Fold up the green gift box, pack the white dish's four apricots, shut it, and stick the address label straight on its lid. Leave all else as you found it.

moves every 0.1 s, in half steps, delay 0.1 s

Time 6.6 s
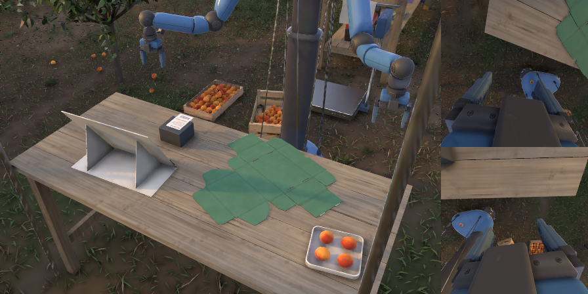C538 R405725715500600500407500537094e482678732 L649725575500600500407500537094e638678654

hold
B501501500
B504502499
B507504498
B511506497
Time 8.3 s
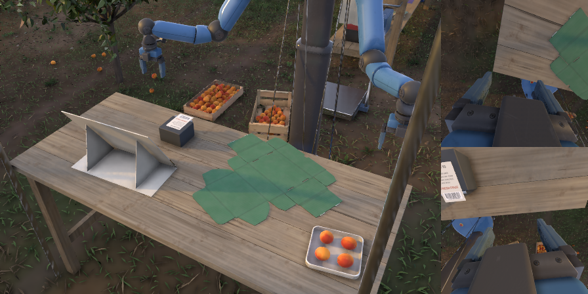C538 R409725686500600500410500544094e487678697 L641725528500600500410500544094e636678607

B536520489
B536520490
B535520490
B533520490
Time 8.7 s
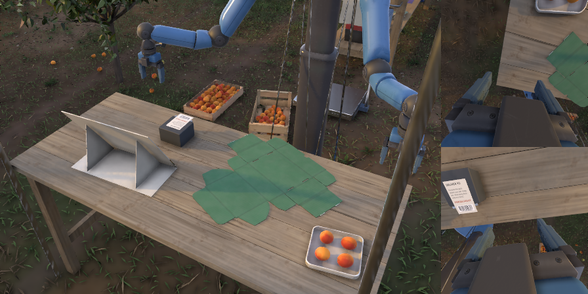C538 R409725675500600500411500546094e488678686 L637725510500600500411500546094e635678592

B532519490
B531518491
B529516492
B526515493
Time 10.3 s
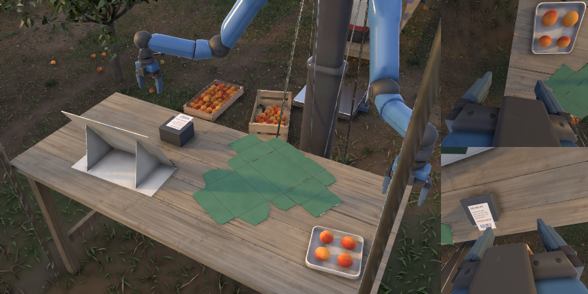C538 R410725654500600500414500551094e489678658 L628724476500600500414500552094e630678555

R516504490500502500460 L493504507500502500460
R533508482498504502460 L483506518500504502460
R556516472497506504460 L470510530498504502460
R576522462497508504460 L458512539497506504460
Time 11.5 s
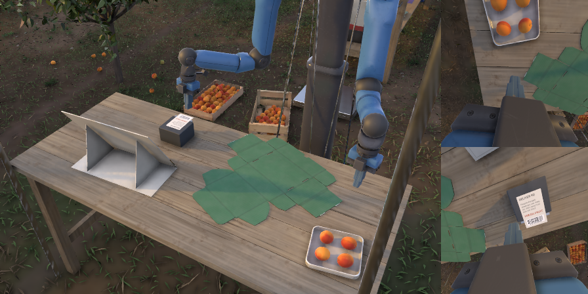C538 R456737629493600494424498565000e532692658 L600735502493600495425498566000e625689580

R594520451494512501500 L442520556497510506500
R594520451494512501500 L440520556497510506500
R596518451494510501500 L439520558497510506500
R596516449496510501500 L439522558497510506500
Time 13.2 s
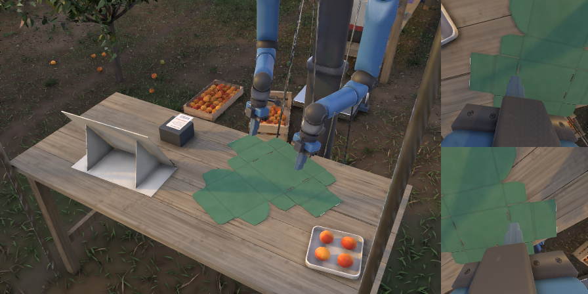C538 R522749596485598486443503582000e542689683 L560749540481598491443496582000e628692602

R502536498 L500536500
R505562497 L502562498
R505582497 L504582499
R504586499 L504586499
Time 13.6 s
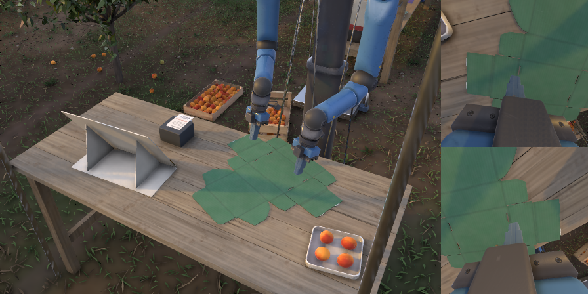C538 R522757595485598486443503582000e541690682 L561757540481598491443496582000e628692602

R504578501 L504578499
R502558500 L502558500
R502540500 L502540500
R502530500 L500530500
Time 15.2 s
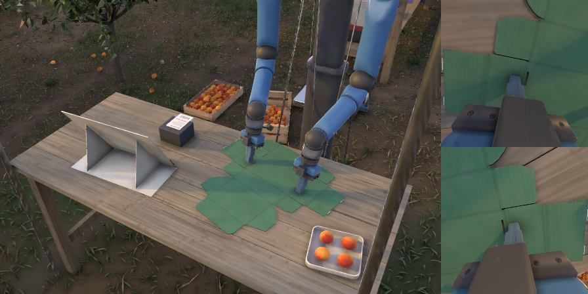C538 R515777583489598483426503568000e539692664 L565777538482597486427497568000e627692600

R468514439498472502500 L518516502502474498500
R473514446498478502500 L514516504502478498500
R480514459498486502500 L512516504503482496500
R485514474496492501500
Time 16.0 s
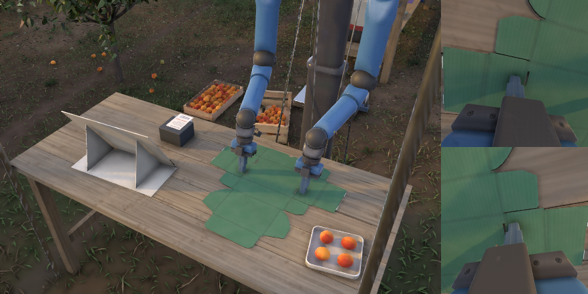C538 R509777572493598481414503551000e536692654 L567777538486597483415497552000e628692601

R491490493500500500500 L506490497504500499500
R470480496505502497500 L506480469509502495500
R449476501511504493500 L510478443511504491500
R433482503516504490500 L514482427516504490500
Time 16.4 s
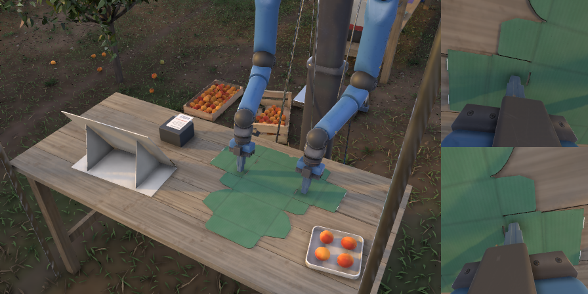C538 R506775571494598483415504552000e536692652 L568775535487598486415496552000e627693600

R425494502518504488500 L515492419518504488500
R430508494517502492500 L509508424514504488500
R443522488514502498500 L505522436508502489500
R461524489510500501500 L502524456503500490500
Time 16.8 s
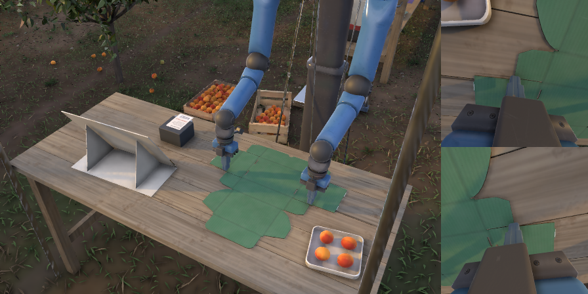C538 R491774571501600495416503554000e527690640 L571774519495600498416497555000e616689583

R479518493506500501500 L502518474501500494500
R490508497 L501508490
hold
hold
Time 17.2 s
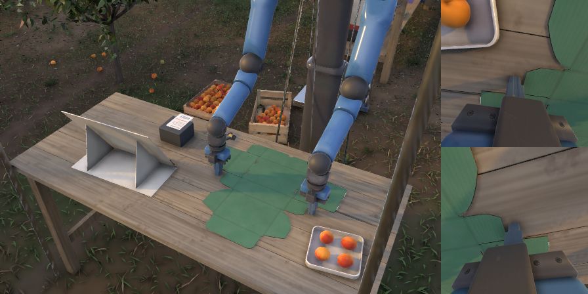C538 R485778568501600500416500555000e522686631 L571778512500600500416500555000e611684573

hold
hold
hold
L500502500
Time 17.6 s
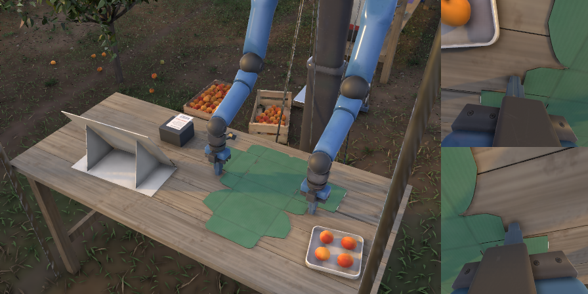C538 R485778569500600500416500555000e522686631 L571778512500600500416500555000e611685573

L500502500
hold
hold
hold
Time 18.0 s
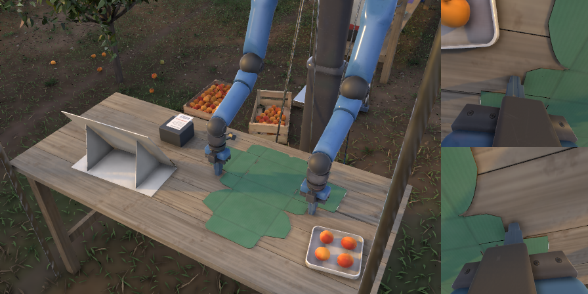C538 R485778568500600500416500555000e522686631 L571778512500600500416500555000e610684573

R508504497500498500500 L493504507
R515508492 L488506512500498498500
R516506488 L488504514
R516502488 L486504512
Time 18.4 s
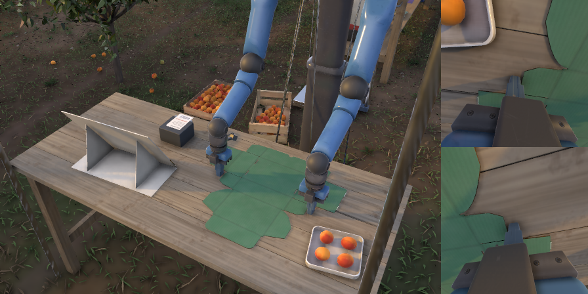C538 R487779567500600500416500554000e522686630 L570779513500600500416500554000e609684573

R511502493 L491504507
R506500497500500500500 L493502505
R507488495 L491490505
R509474495500500500500 L491476507500500500500
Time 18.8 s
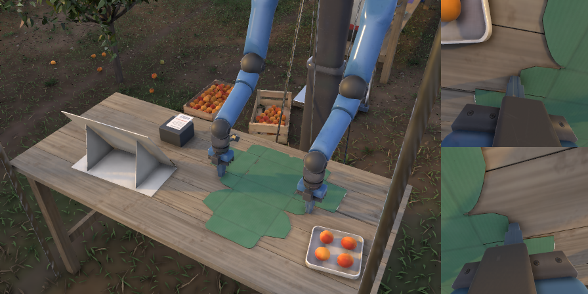C538 R488778567499600501416499554000e523686631 L569778514501600499416502554000e610685574

R513462492505500507500 L486460510495500493500
R520456489510498516500 L482454514492500487500
R524458485513498520500 L478458515489502480500
R527466484515500524500 L475468517485502476500
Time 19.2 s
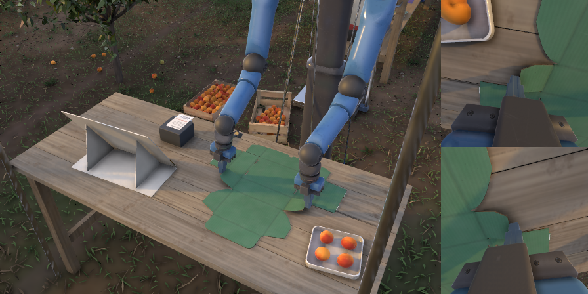C538 R489771566491599505416490554000e526687632 L568771515508600495416510554000e609686577

R525476483515500524500 L476476515485500476500
R518482486512500518500 L478482511488500482500
R505488495500500500500 L492488503500500500500
R491494505488498482500 L507494495512500518500
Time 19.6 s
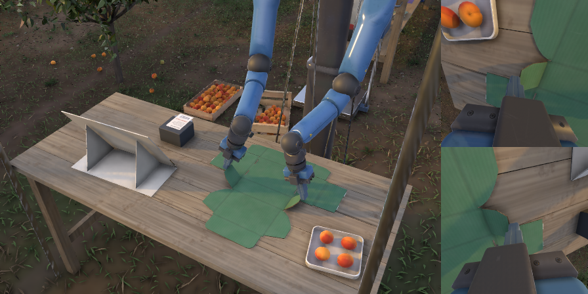C538 R494763563473595517420469552000e529686628 L563764518526595483420531551000e605685580

R484502510482500471500 L516502490516500527500
R484508512480500469500 L518508490520500531500
R484514512480500469500 L518514490520500533500
R484518510478500469500 L516518490520500533500
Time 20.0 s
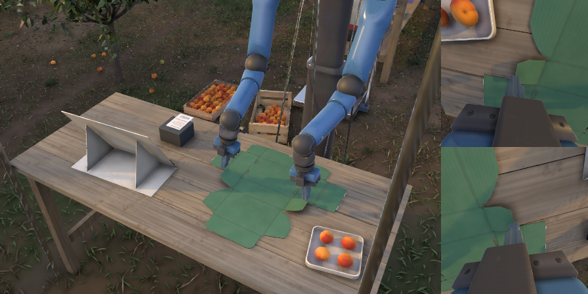C538 R491764565491599506416489554000e527688633 L566764516509599495416511554000e610687579

R486522510480500469500 L513522492520500531500
R489524509480500469500 L511522491520500531500
R491524505478500469500 L507524493522500531500
R495526503480500469500 L505526497520500531500
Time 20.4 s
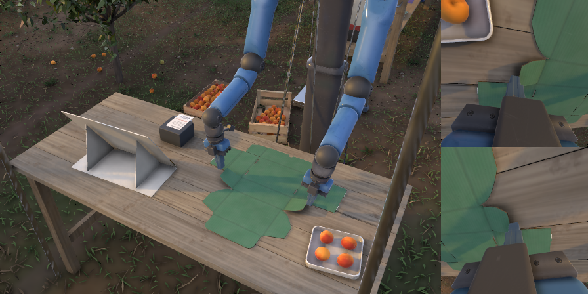C538 R488769567515598490417518553000e522688636 L569769514485598510417482553000e615686575

R498528502480500469500 L502528498520500531500
R500526500480500469500 L500528500520500531500
R514514490485500476500 L487514508515500524500
R529498480490500486500 L471498520510500514500
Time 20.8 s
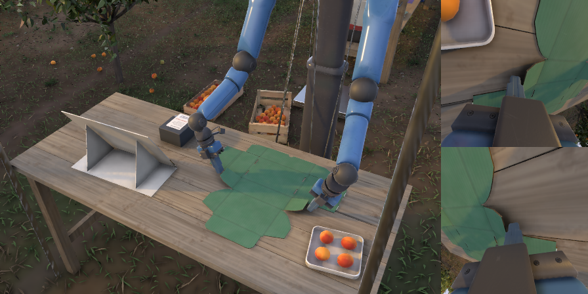C538 R487775567538589475425546548000e513685633 L570775514462589525425454548000e616681563

R542474476495500493500 L460474529505500507500
R548458474500500498500 L455456532500500502500
R555460469501500504500 L450460539498500498500
R562474464503500506500 L444474543497500494500
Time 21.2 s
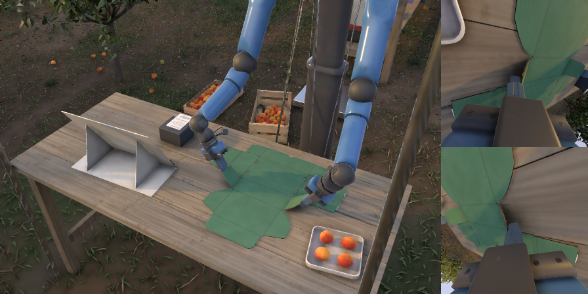C538 R497769561544585472428552546000e518687634 L560769520456585528428448546000e615684570

R562494460507500509500 L440494540493500489500
R558512460509500511500 L440512538492500487500
R547526466509500511500 L449526531491500489500
R536532475507500511500 L460534525493500489500
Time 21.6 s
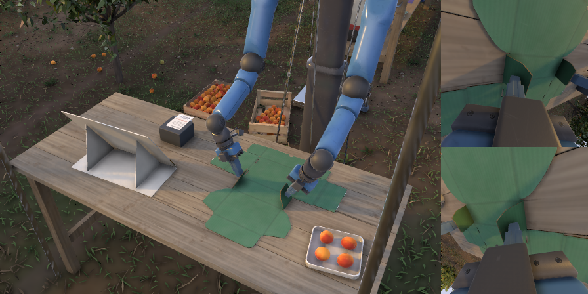C538 R510769553537590477424544549000e524687631 L547769528464590524424457549000e610685575

R527532484505500509500 L473532516495500491500
R520526489503500506500 L482526512497500495500
R511514493 L493514507
hold
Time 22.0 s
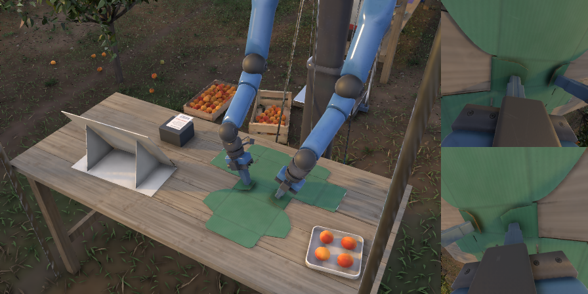C538 R515776549531593480422537550000e525685627 L542776532469593521422462550000e605683574

L500502502500500500500
hold
R500500500 L500500502
R500486500 L500486502
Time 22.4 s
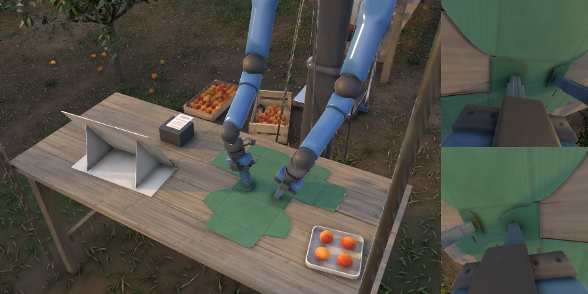C538 R515776549531593480422537550000e525685627 L542776532469593520422463550000e605683574

R497466504 L504468501
R486440510500500502500 L513442494500500500500
R479424519502500502500 L524422489499500496500
R474430543505500507500 L549428495495500493500
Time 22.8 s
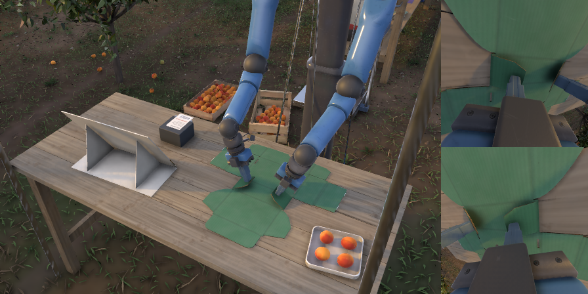C538 R514768550530593480422536550000e526687631 L543769531469593520422463550000e609686577

R472450569507500509500 L574450504493500491500
R479478590507500509500 L591478517493500489500
R488502603509500511500 L599502530494500487500
R497518609508500513500 L599518542494502487500
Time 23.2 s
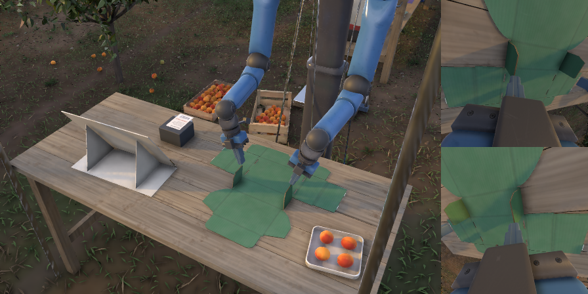C538 R508758567524596484419529552000e532692648 L560757533476596515419472552000e621691591

R507526606508500513500 L594526548492502487500
R514532603508500513500 L590532553492500487500
R516534599510500514500 L585534556492500487500
R517536597510500514500 L583536556492500487500
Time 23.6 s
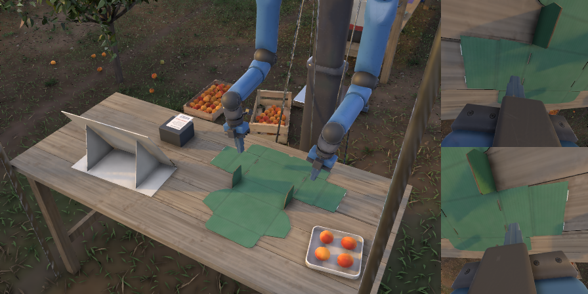C538 R509763587515598489417518553000e540693662 L578763542484598510418481553000e630693603

R517536595509500511500 L581536556492500487500
R518538591509500511500 L576538551492500487500
R515542579508500513500 L565540543492500487500
R508540546507500511500 L539540528493500489500
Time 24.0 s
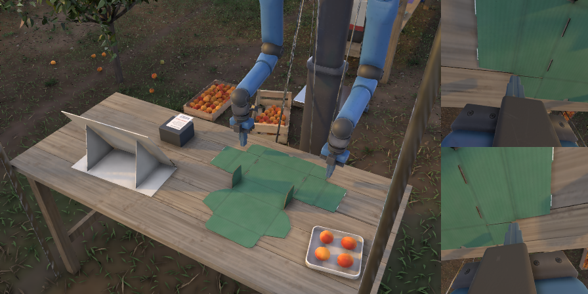C538 R513771608506600496416507554000e548690677 L596771554494600504416493554000e639691618

R502536516505500507500 L515536510495500493500
R498520500 L502522498
R498506498 L498506498500500498500
hold
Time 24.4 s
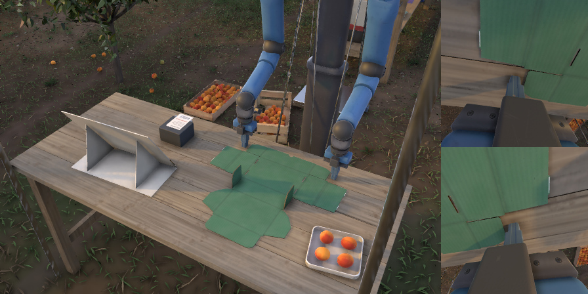C538 R514778614500600500416500554000e549690680 L601778558500600500416500554000e641690621

hold
hold
L500500500
hold
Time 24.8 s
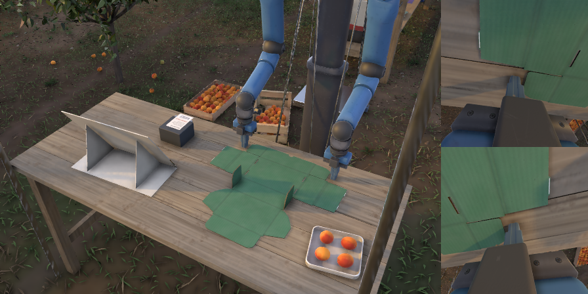C538 R514778615500600500416500554000e549690680 L601778558500600500416500554000e641690621

R500500500
hold
hold
hold
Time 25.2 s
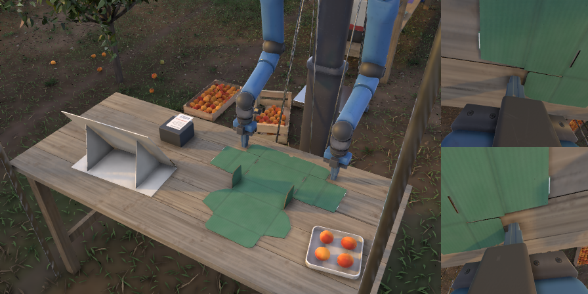C538 R514778615500600500416500554000e549690680 L601778558500600500416500554000e641690621

R509502495 L493502507
R518504490 L486504514
R518504490 L484504514
R513502492 L484502510
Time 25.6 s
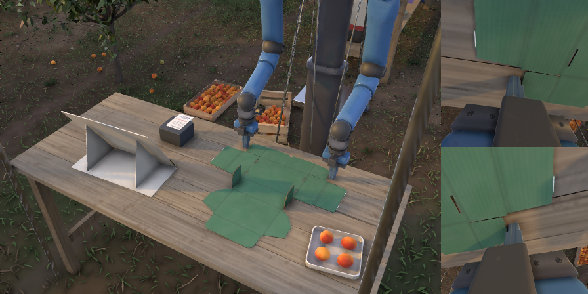C538 R516779614500600500416500554000e548690680 L600779559500600500416500554000e642690620

R509500493500500500500
R507498495 L494500503
R507488495 L494488503500500502500
R507474493500500500500 L491474505500500500500
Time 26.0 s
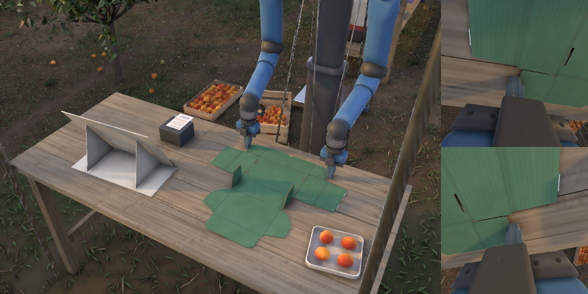C538 R517778613499600501416498554000e547690681 L598778560501600499416501554000e643690620

R511460491505500507500 L487462508495500493500
R518454488510500514500 L482456512490500486500
R520460485513500520500 L478458513487502480500
R523466483515500524500 L476466515485502476500
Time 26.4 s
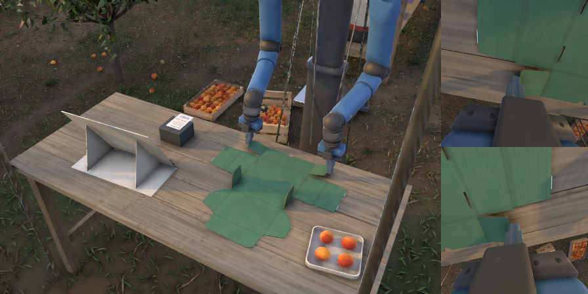C538 R519769612489599507417487554000e543690682 L596770562511599493417513554000e646690618

R523474481513500524500 L476474513485500478500
R518480484510500518500 L479480509488500484500
R505488493500500500500 L492488501500500500500
R492492503488500482500 L507492493512500518500
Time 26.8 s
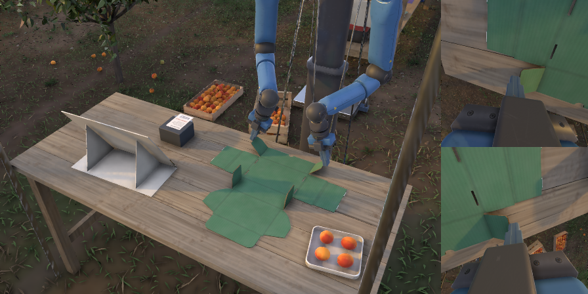C538 R523764610474595517420469552000e538691678 L593764564526595483420531552000e645691613

R484500510482500473500 L516500490518500527500
R484508512480500469500 L518508490520500531500
R484514512478500469500 L515514492520500533500
R484518510478500469500 L513518492520500533500
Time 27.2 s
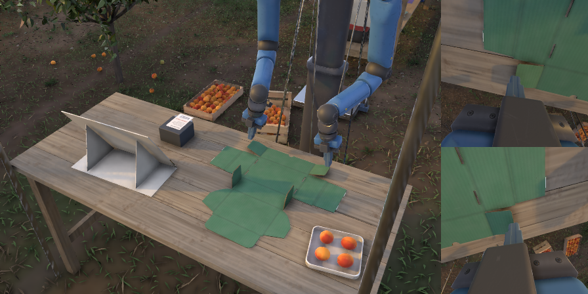C538 R520764611491599506417489554000e544689683 L595764562509599495416510554000e646690619

R487522508480500469500 L514522490520500531500
R487522506480500471500 L511522491520500531500
R492524503480500471500 L507524493520500531500
R495528503480498469500 L505528497520500531500
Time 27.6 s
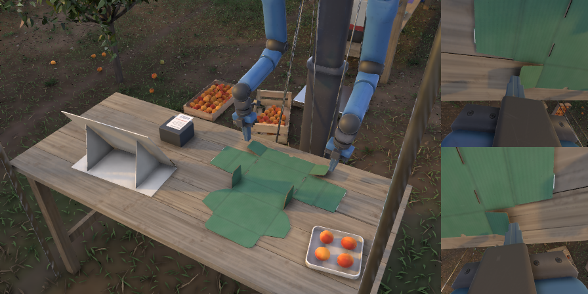C538 R517769613515598490418518554000e554689681 L598769560484598510417481553000e640690624

R497528504480498469500 L504528499520500529500
R500526500480500471500 L500526502518500529500
R514514490485500478500 L484514510515500522500
R531498482490500484500 L471498520510502514500
